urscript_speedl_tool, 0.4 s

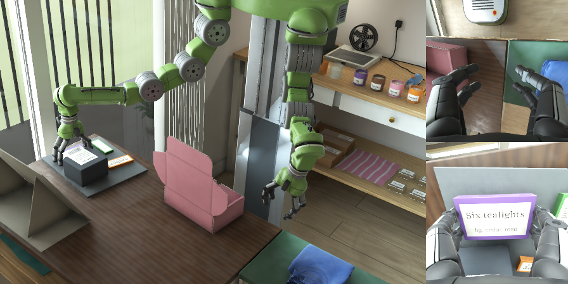R -489 1061 1642, 0 100 0, 69 0 72, 117, tips 19 -69 147, 18 64 148, -18 64 148, -18 -68 147. L 255 955 1234, -20 97 16, 76 26 -60, 60, tips 18 38 146, 18 -38 147, -18 -37 147, -18 37 146. Base. Camera 1968, 3 51 86, 100 -5 0

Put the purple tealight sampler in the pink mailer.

speedl(in_tool([0.000, 0.001, -0.090, 0.00, 0.00, 0.00]), a=5) # right
rq_move(49) # right
set_thumb([0.000, -0.006, 0.000]) # right
set_index([0.000, 0.007, 0.000]) # right
set_middle([0.000, 0.008, 0.000]) # right
set_ring([0.000, -0.005, 0.000]) # right
speedl(in_tool([0.000, 0.000, 0.000, 0.00, 0.00, 0.00]), a=5) # left
rq_move(133) # left
set_thumb([0.000, 0.000, 0.000]) # left
set_index([0.000, 0.000, 0.000]) # left
set_middle([0.000, 0.000, 0.000]) # left
set_ring([0.000, 0.000, 0.000]) # left
set_base([0.000, 0.000, 0.000])
